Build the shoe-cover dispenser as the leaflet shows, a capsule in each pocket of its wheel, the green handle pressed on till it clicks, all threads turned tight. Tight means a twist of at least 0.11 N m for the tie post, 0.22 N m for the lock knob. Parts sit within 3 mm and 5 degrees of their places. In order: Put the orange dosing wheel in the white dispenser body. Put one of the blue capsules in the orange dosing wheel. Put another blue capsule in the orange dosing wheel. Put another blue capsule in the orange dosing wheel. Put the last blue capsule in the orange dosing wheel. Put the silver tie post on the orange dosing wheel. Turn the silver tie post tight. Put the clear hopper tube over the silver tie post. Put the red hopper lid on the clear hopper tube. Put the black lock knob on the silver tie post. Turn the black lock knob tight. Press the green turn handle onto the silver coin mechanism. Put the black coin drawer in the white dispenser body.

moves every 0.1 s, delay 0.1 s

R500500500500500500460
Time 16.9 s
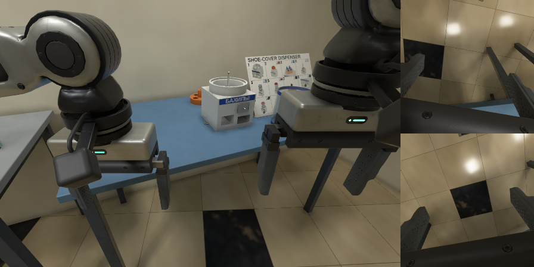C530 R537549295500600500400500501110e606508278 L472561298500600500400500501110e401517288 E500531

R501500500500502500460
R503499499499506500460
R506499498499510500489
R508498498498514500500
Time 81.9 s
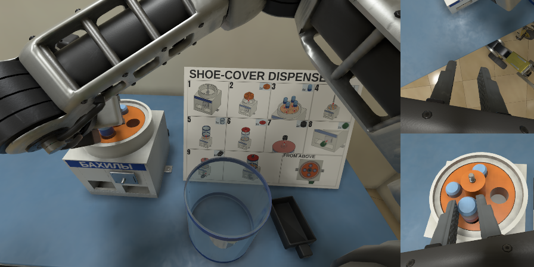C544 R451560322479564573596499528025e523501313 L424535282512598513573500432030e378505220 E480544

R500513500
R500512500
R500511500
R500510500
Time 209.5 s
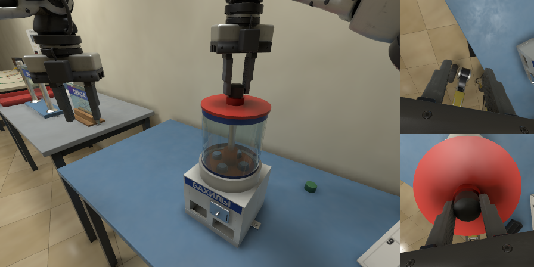C528 R521529352500600500600500504033e561498297 L437541343500600500598500518043e408499279 E496528

R501501501500552500500
R501501501500552500500
R501501501500552500500
R501501501500552500500e498494496
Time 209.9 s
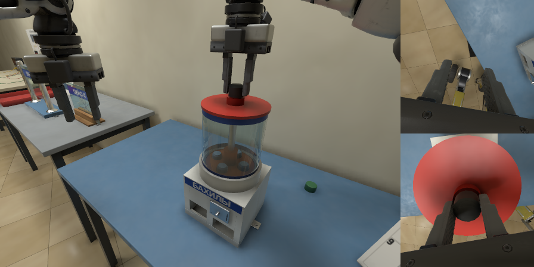C528 R521529352500600500581500441033e561497296 L437541343500600500598500518043e408499279 E496528

R501501501500552500500
R501501501500553500500
R501501501500553500500
R501501500500552500500
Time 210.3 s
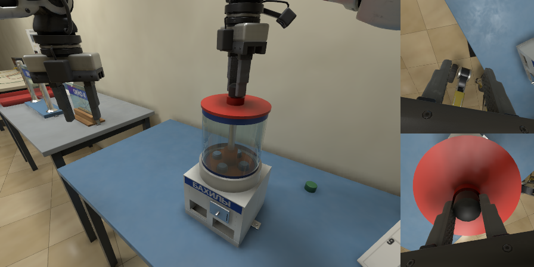C528 R521529352500600500518500402033e560495295 L437541343500600500598500518043e408499279 E496528

R501501500500552500500
R501501500500544500500
R501501500500525500500
hold
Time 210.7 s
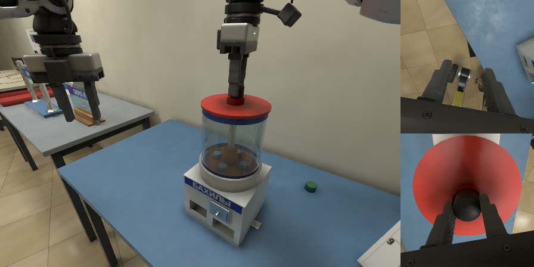C528 R521529352500600500453500412033e559494294 L437541343500600500598500518043e408499279 E496528

hold
R501501500500500500512
hold
R501500500500498500500
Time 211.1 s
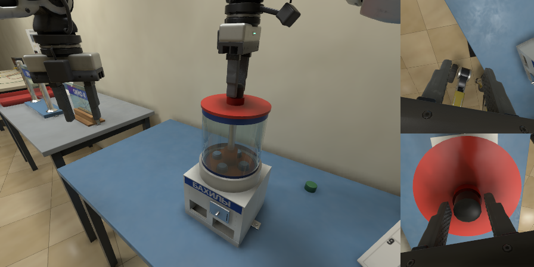C528 R521529352500600500450500413045e559493294 L437541343500600500598500518043e408499279 E496528

R500500500500481500500
R500500500500461500500
R500500500500450500500
R500500500500447500500
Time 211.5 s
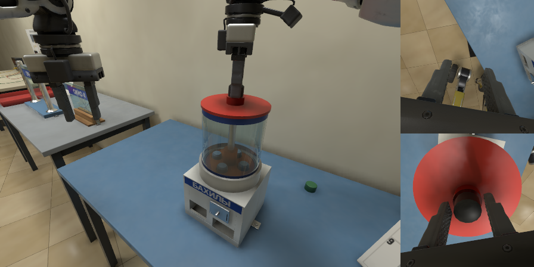C528 R521529352500600500485500401045e559494294 L437541343500600500598500518043e408499279 E496528

R500500500500446500500
R500500500500446500500
R500500500500447500500e500501501
R500500500500447500500
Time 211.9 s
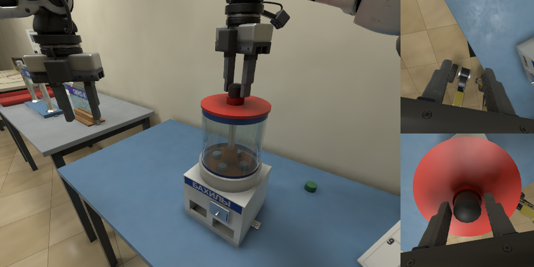C528 R521529352500600500559500420045e560496296 L437541343500600500598500518043e408499279 E496528

R500500500501446500500
R500500500500446500500
R500500500500447500500
R499500500500447500500
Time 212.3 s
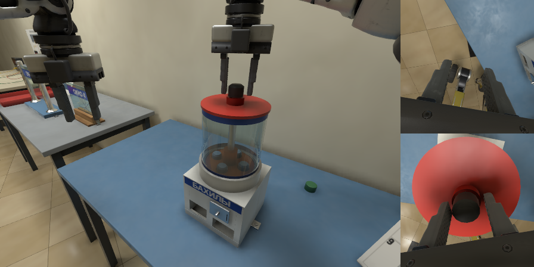C528 R521529352500600500599500485045e561497296 L437541343500600500598500518043e408499279 E496528

R500500500500446500500
R500500500500446500500
R500500500500447501500
R500500500500447501500
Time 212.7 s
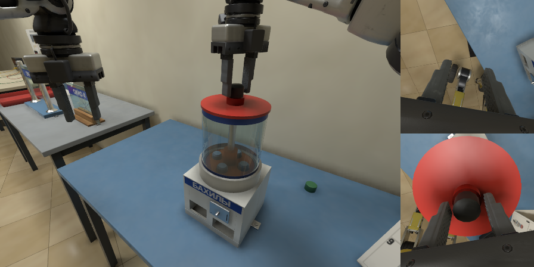C528 R521529352500600500574500567045e561500298 L437541343500600500598500518043e408499279 E496528

R500500500500446500500
R500500500500446500500
R500500500500447500500
R500500500500447500500
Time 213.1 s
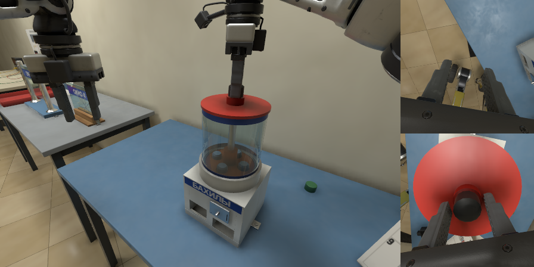C528 R521529352500600500515500599045e561501298 L437541343500600500598500518043e408499279 E496528

R500500500500446500500e500500500
R500501500500446500500
R500500500500447500500e500497498
R500500500500448500500
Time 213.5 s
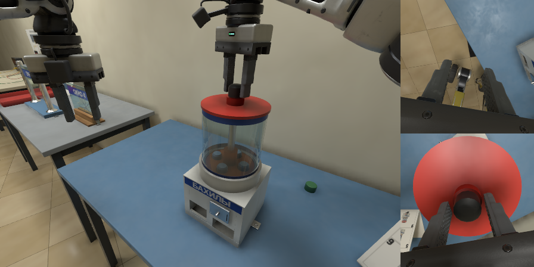C528 R521529352500600500441500581045e561502299 L437541343500600500598500518043e408499279 E496528

R500499500500464500500
R500500500500485500500
R500500501500497500500
R500500500500500500460
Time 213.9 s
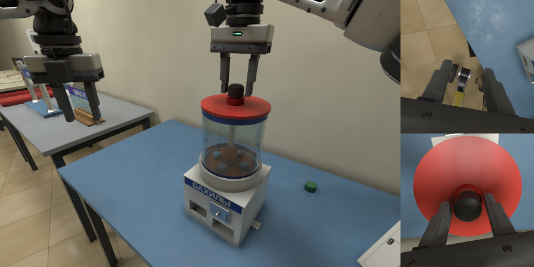C528 R521529352500600500413500549045e561501299 L437541343500600500598500518043e408499279 E496528

R500500500500500500460
R500500500500500500460
hold
R500500500500502500500
R500500500500518500500
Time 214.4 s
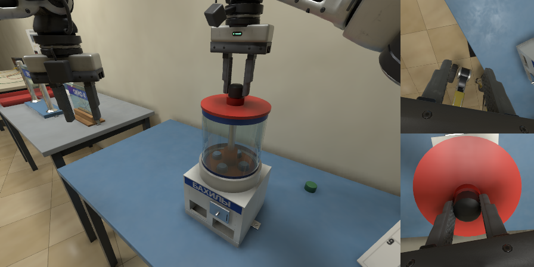C528 R521529352500600500413500549033e561501299 L437541343500600500598500518043e408499279 E496528

R500500500500538500500
R500500500500550500500
R500500500500553500500e500495496
R500500500500554500500
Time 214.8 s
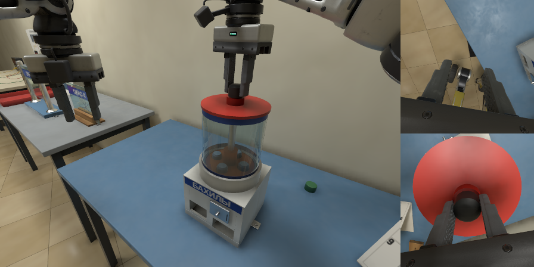C528 R521529352500600500444500583033e561501298 L437541343500600500598500518043e408499279 E496528

R500500500500554500500
R500500500500554500500
R500500500500554500500
R500500500500554500500
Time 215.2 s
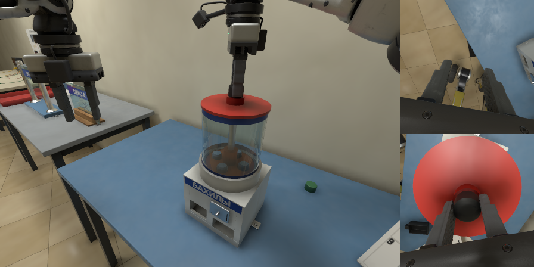C528 R521529352500600500519500598033e561499297 L437541343500600500598500518043e408499279 E496528

R500500500500553500500
R500500500500553500500
R500500500500554500500e498494496
R500500501500554500500
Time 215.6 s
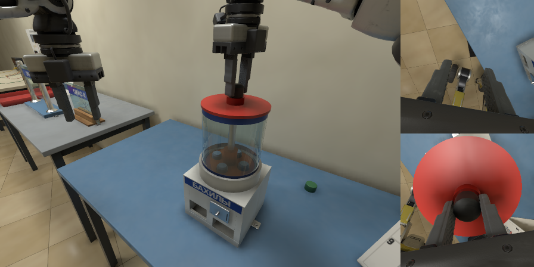C528 R521529352500600500588500548033e561497296 L437541343500600500598500518043e408499279 E496528

R500500501500554500500
R501501501500554500500
R501501501500553500500
R501501501500553500500
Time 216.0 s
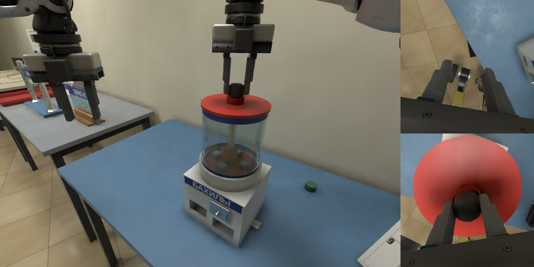C528 R521529352500600500598500481033e560495295 L437541343500600500598500518043e408498279 E496528

R501501501499554500500
R501501500499554500500
R501501500500554500500e497492497
R501501500500554500500
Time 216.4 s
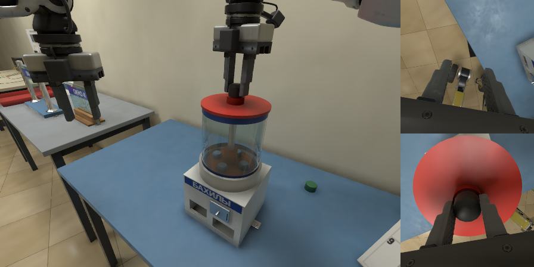C528 R521529352500600500548500412033e559493294 L437541343500600500598500518043e408498279 E496528

R501501500500554500500
R501501500499553500500
R501501500499552500500
R501501500500536500500
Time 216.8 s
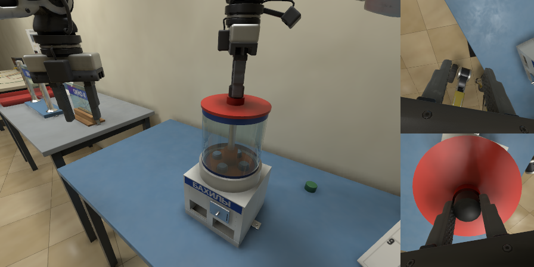C528 R521529352500600500481500402033e558492292 L437541343500600500598500518043e408499279 E496528

R501501500499515500500
R501501500499503500500
hold
R501501500500500500512
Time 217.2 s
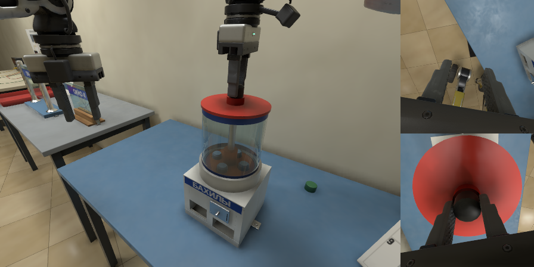C528 R521529352500600500451500413033e558491292 L437541343500600500598500518043e408499279 E496528

hold
hold
hold
R499499500499498500500
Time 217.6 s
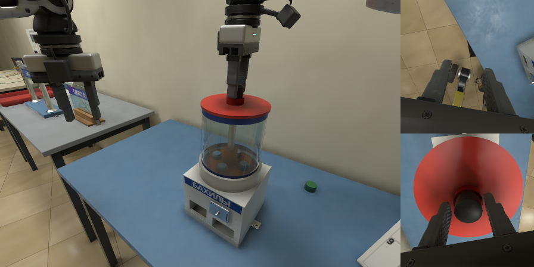C528 R521529352500600500451500413045e558491292 L437541343500600500598500518043e408499279 E496528

R500499500499482500500
R500500500500462500500
R500500500501450500500
R500500500500447500500
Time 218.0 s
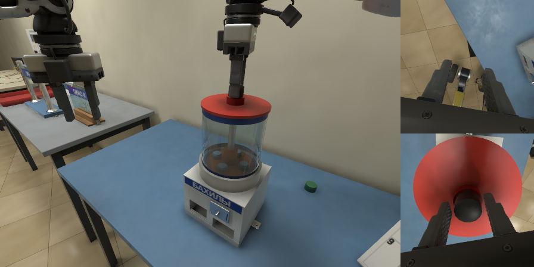C528 R521529352500600500475500403045e558492293 L437541343500600500598500518043e408499279 E496528

R500500500500446500500
R500500500500446500500
R500500500500446500500
R500500500500447500500e501502501
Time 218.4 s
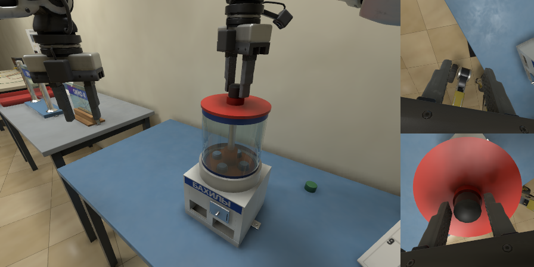C528 R521529352500600500551500414045e559494294 L437541343500600500598500518043e408499279 E496528

R500500500500447500500
R500500500500447500500
R500500500500446500500
R500500500500446500500
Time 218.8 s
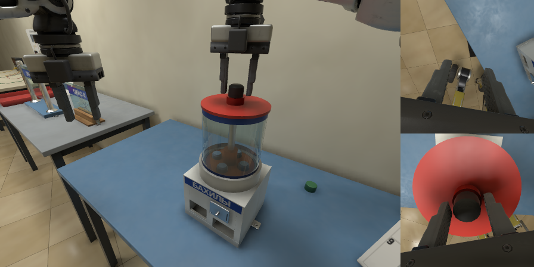C528 R521529352500600500599500485045e560496295 L437541343500600500598500518043e408499279 E496528

R500500500500447500500
R500500500500447500500
R500500500500446501500
R500500500500446501500
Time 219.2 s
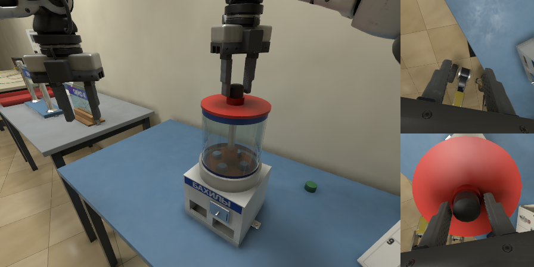C528 R521529352500600500581500559045e561498297 L437541343500600500598500518043e408499279 E496528

R500500500500447500500
R500500500500447500500e499501500
R500500500500446500500
R500499500500446500500
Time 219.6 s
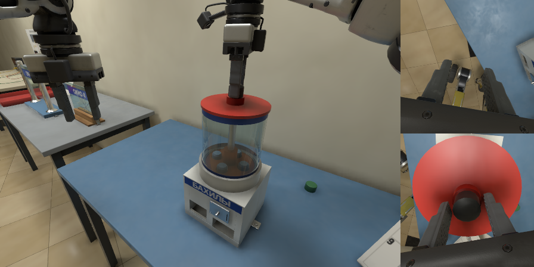C528 R521529352500600500525500597045e561499297 L437541343500600500598500518043e408499279 E496528

R500500500500447500500
R499500500500447500500
R500500500500446500500
R500500500500447500500
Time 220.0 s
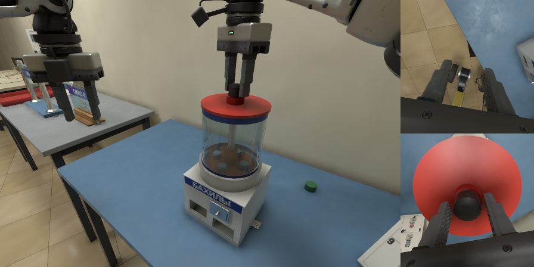C528 R521529352500600500449500586045e561500298 L437541343500600500598500518043e408498279 E496528

R500500500500464500500
R500500500500485500500
hold
R500500500500500500493
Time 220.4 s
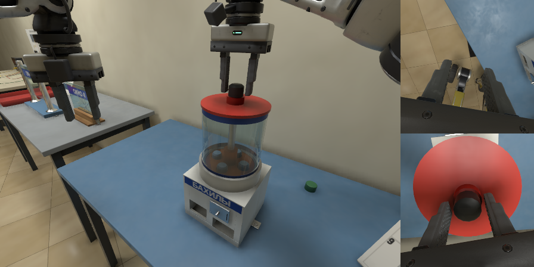C528 R521529352500600500413500549045e561501299 L437541343500600500598500518043e408498279 E496528

hold
R500500500500501500493
hold
R500500500500500500493
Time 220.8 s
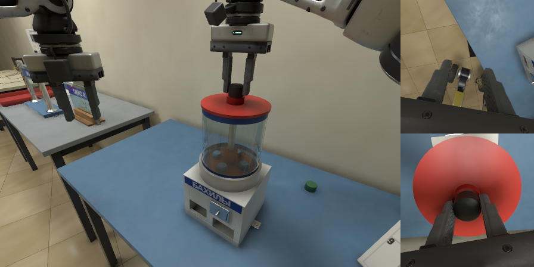C528 R521529352500600500413500549033e561501299 L437541343500600500598500518043e408498279 E496528

hold
R500500500500501500500
R500500500500518500500
R500500500500539500500
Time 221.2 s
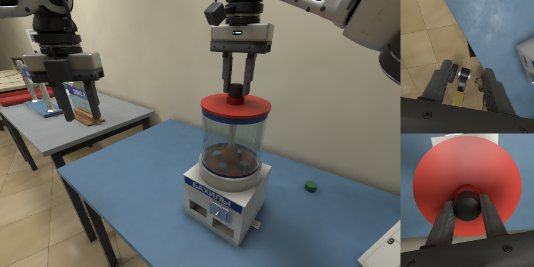C528 R521529352500600500413500550033e561501299 L437541343500600500598500518043e408498279 E496528

R500500500500550500500
R500500500500553500500e501494497
R500500500500554500500
R500500500500554500500
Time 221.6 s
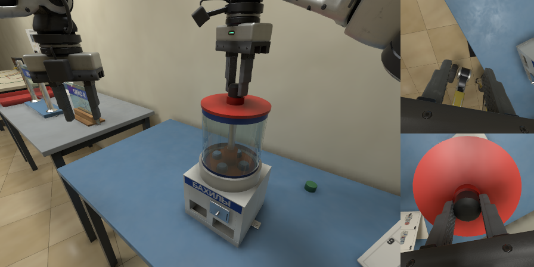C528 R521529352500600500461500592033e561500298 L437541343500600500598500518043e408498279 E496528

R500500500500553500500
R500500500500553500500
R500500500500554500500
R500500500500554500500
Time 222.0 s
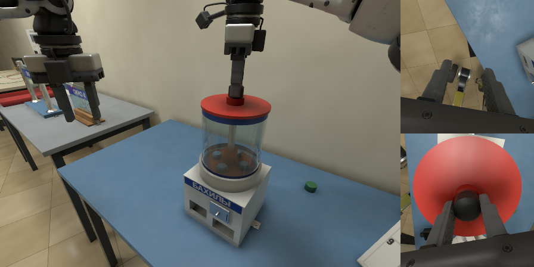C528 R521529352500600500537500593033e561499297 L437541343500600500598500518043e408499279 E496528

R500500500500554500500
R500500500500554500500e497494496
R500500500500553500500
R500500501500553500500
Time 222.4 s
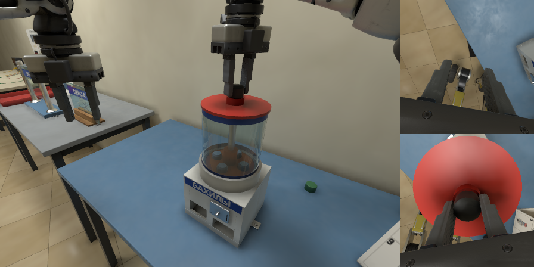C528 R521529352500600500592500538033e561497296 L437541343500600500598500518043e408499279 E496528

R501500501500554500500
R501500500500554500500
R501500500500554500500
R501500501500554500500
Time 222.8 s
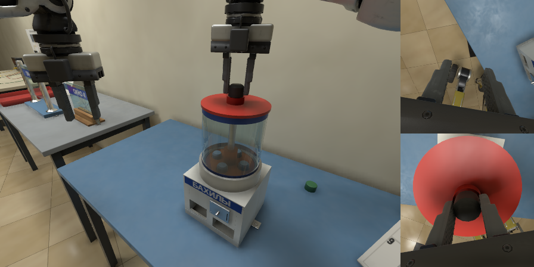C528 R521529352500600500593500462033e560495295 L437541343500600500598500518043e408498279 E496528

R501500501499554500500
R501501500500554500500
R501501500500554500500e498493496
R501501500500553500500
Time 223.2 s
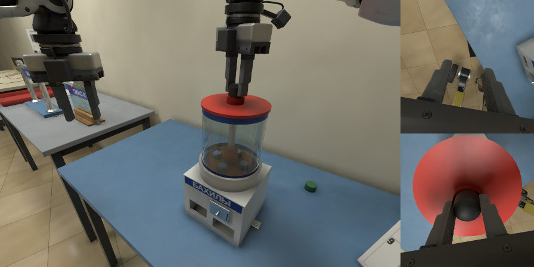C528 R521529352500600500529500404033e559493293 L437541343500600500598500518043e408498279 E496528

R501501500500554500500
R501501500499553500500
R501501500499537500500
hold
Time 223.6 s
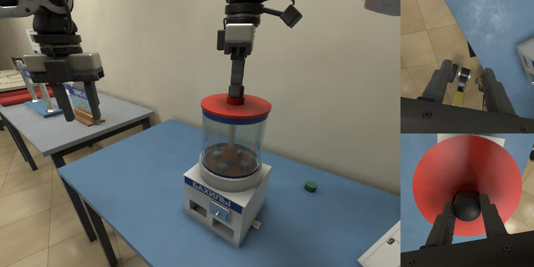C528 R521529352499600500463500407033e558492292 L437541343500600500598500518043e408499279 E496528

R501501500500504499504
hold
hold
R500501501500501500500
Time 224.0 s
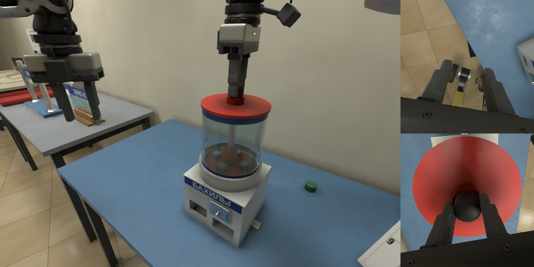C528 R521529352500600500451500413033e558491292 L437541343500600500598500518043e408499279 E496528

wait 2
R500501500500501500515
hold
R500500500
R500499500
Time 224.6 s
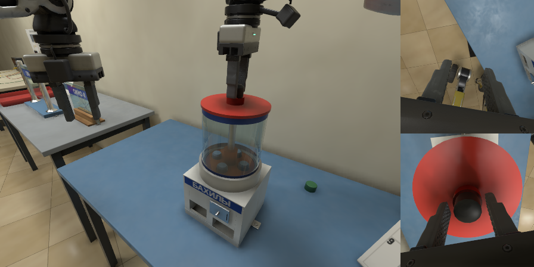C528 R521529352500600500451500413048e558491292 L437541343500600500598500518043e408499279 E496528

hold
hold
R500500500500483500500
R500500500500465500500
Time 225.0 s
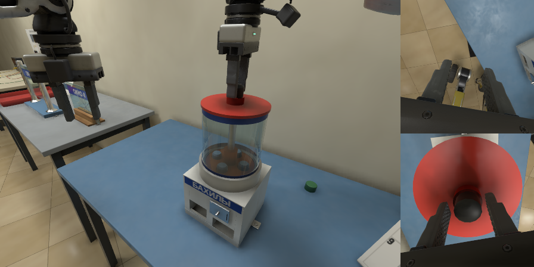C528 R521529352500600500459500409048e558492292 L437541343500600500598500518043e408499279 E496528

R500500500500458500500
R500498500500460500500
R500490500500475500500
R501482500500490500500
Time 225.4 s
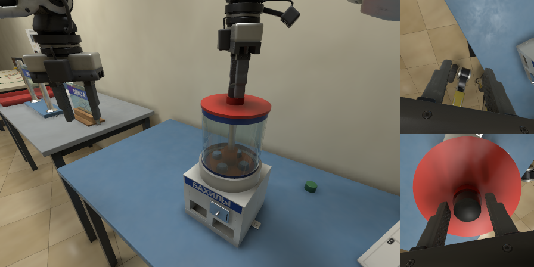C528 R521528352500600500508500400048e558493293 L437541343500600500598500518043e408498279 E496528

R503481501501493497500
R509485502503489494509
R519494504504486492500
R531502505503485492500
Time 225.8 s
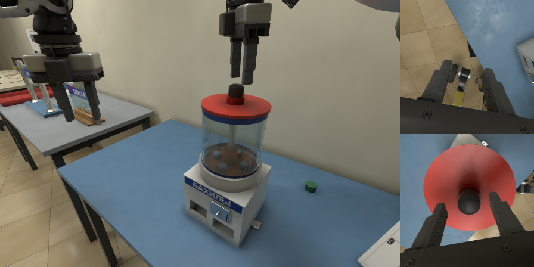C528 R524521352505600503522501402057e555492293 L437541343500600500598500518043e408498279 E496528

R542511508503485492500e530494494
R548517510504485492500
R550521509504486493500
R549525509503486493500
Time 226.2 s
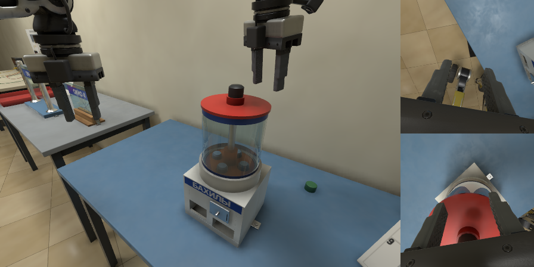C528 R544528356517598511545502411057e571490289 L437541343500600500598500518043e408499279 E496528

R546529510503486493500
R542534510504486493500
R537539510505486493500e537518495
R532543509505485493500e535522497
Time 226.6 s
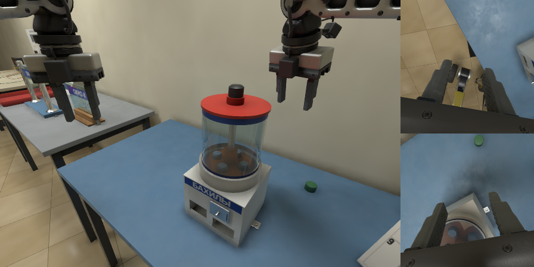C528 R561540360523595519561502421057e582493287 L437541343500600500598500518043e408499279 E496528

R528545509506484494500e534527498
R526546510506484494500e531527496
R527546510506485494500e528526494
R529544510507486495500e528530493
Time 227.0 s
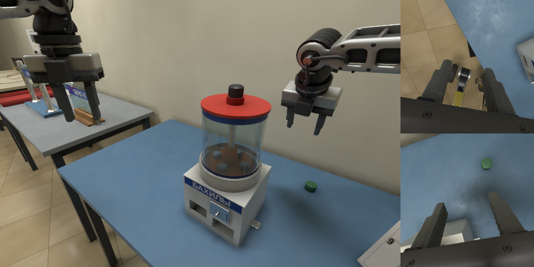C528 R574562364526590534579501439057e599507285 L437541343500600500598500518043e408499279 E496528

R531542510507486496500
R533541510507486496500e527532488
R534540510507486496500e525532486
R533541510507485496500
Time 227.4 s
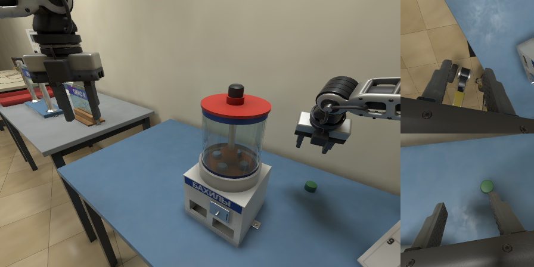C528 R586577368523585546589501455057e608517282 L437541343500600500598500518043e408499279 E496528

R528543509508485497500
R523543508508485498500e515527487
R515539506508486498500e511524490
R509533504507488498500
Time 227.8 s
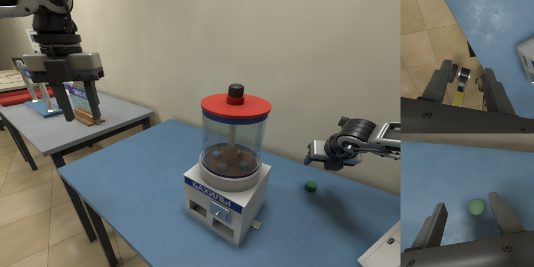C528 R597595372515579560597500475057e616529276 L437541343500600500598500517043e408499279 E496528

R503524502505491499500
R501516501503495500500
R500507501502498500500
hold
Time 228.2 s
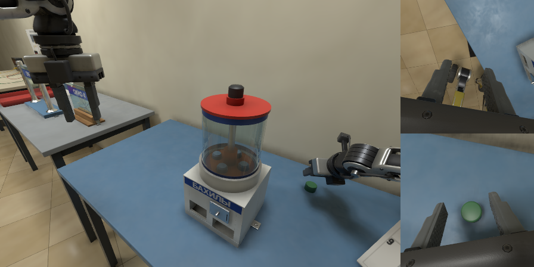C528 R599605372509575566599500487057e618534275 L437541343500600500598500518043e408499279 E496528

hold
R500508499
R500516499
R500521499
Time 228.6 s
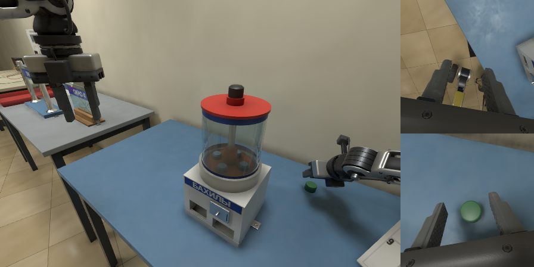C528 R599608372509574566599500487057e617536275 L437541343500600500598500518043e408499279 E496528

R500521500
R500519500
R500515500
R499511500
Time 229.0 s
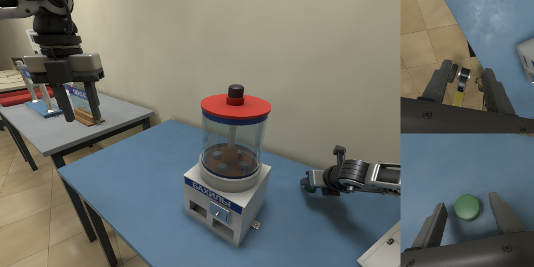C528 R599616372509574566599500487057e616539277 L437541343500600500598500518043e408499279 E496528

R500509500
R500506500
R500502500
hold
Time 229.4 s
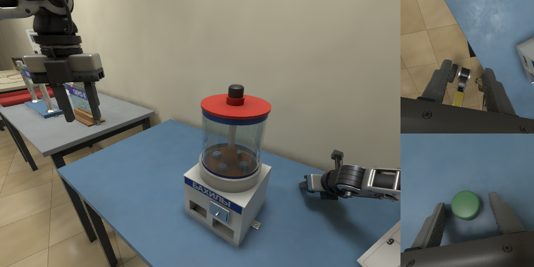C528 R599619372509574566599500487057e615541278 L437541343500600500598500518043e408499279 E496528

R500500499500500500460
R500500500500500500460
R500500500500500500460
R500500500500500500490
